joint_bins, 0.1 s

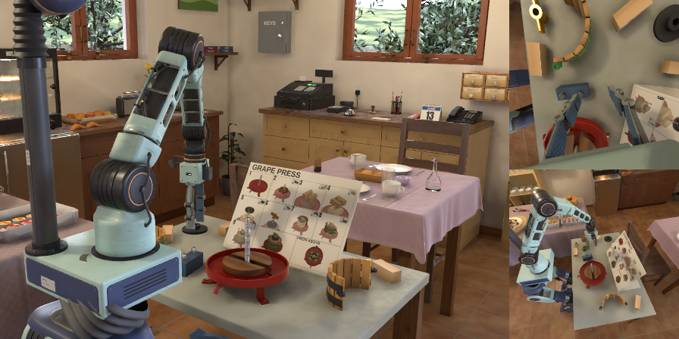R joints -4 32 25 109 -19 43 -71, 456 185 137, -1 0 -100, 94 35 -1, 64. Torso joints 328. Base. Camera -727 -914 674, 78 58 -23, 60 -80 1

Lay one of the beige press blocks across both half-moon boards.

120 136 129 116 124 133 127 119 128 128 128 128
